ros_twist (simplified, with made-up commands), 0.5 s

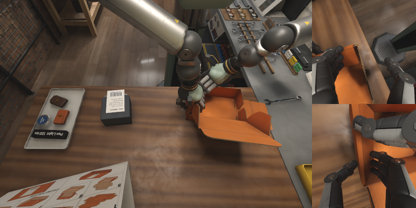R 500 -89 56, 5 24 -97, 18 95 24, 30, tips 0 -25 145, 23 22 146, 0 23 147, -23 23 146. L 385 -30 76, -20 -49 -85, -86 51 -9, 99, tips 0 60 145, 23 -56 147, 0 -57 146, -23 -58 147. Base. Camera 814 -270 612, -52 4 -86, 6 100 2

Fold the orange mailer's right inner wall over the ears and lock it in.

right_twist: {linear: {x: 0.000, y: 0.004, z: -0.025}, angular: {x: -0.12, y: 0.03, z: -0.01}}
right_gripper: {position: 0.030}
right_thumb: {thumb_x: 0.000, thumb_y: 0.000, thumb_z: 0.000}
right_index: {index_x: 0.000, index_y: 0.000, index_z: 0.002}
right_middle: {middle_x: 0.000, middle_y: 0.000, middle_z: 0.000}
right_ring: {ring_x: 0.000, ring_y: 0.000, ring_z: 0.000}
left_twist: {linear: {x: -0.007, y: 0.037, z: 0.053}, angular: {x: 0.00, y: -0.01, z: 0.01}}
left_gripper: {position: 0.100}
left_thumb: {thumb_x: 0.000, thumb_y: 0.000, thumb_z: 0.000}
left_index: {index_x: 0.000, index_y: -0.011, index_z: -0.002}
left_middle: {middle_x: 0.000, middle_y: 0.000, middle_z: 0.000}
left_ring: {ring_x: 0.000, ring_y: 0.000, ring_z: 0.000}
cmd_vel: {linear: {x: 0.000, y: 0.000}, angular: {z: 0.000}}
